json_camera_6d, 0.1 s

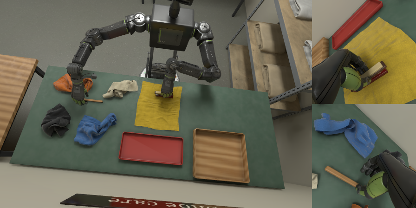R -464 -33 987, -8 32 94, -9 94 -33, 34, tips 15 22 124, 21 71 126, 4 71 125, -12 72 122, -27 73 110. L 49 -80 1041, -8 33 94, 16 -93 34, 11, tips 16 -33 125, 21 -59 125, 4 -59 125, -12 -57 121, -27 -57 109. Base. Camera 1005, 8 -33 -94
{"right": {"position": [-0.464, -0.033, 0.987], "rotation": [0.993, 0.111, 0.043, -0.091, 0.941, -0.326], "gripper": 0.034, "thumb": [0.015, 0.022, 0.124], "index": [0.021, 0.071, 0.126], "middle": [0.004, 0.071, 0.125], "ring": [-0.012, 0.072, 0.122], "little": [-0.027, 0.073, 0.110]}, "left": {"position": [0.049, -0.080, 1.041], "rotation": [-0.984, -0.176, -0.027, 0.157, -0.928, 0.338], "gripper": 0.011, "thumb": [0.016, -0.033, 0.125], "index": [0.021, -0.059, 0.125], "middle": [0.004, -0.059, 0.125], "ring": [-0.012, -0.057, 0.121], "little": [-0.027, -0.057, 0.109]}, "base": [0.000, 0.000, 0.000]}

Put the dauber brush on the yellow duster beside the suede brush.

{"right": {"position": [-0.464, -0.033, 0.987], "rotation": [0.993, 0.111, 0.043, -0.091, 0.941, -0.326], "gripper": 0.034, "thumb": [0.015, 0.021, 0.124], "index": [0.021, 0.071, 0.126], "middle": [0.004, 0.071, 0.125], "ring": [-0.012, 0.072, 0.122], "little": [-0.027, 0.073, 0.110]}, "left": {"position": [0.049, -0.080, 1.041], "rotation": [-0.984, -0.175, -0.027, 0.156, -0.928, 0.338], "gripper": 0.000, "thumb": [0.017, -0.046, 0.121], "index": [0.020, -0.050, 0.122], "middle": [0.004, -0.055, 0.124], "ring": [-0.013, -0.056, 0.120], "little": [-0.027, -0.057, 0.109]}, "base": [0.000, 0.000, 0.000]}
